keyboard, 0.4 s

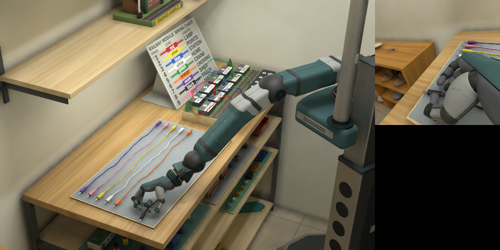R -136 1255 1505, -26 64 -72, -94 0 34, 11, tips 17 29 106, 17 65 108, 6 44 76. Base. Camera 2102, 0 52 85, 100 0 0

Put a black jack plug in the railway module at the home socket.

> d28 r34 w59 i5 l1 x1 middle 0 1 -4
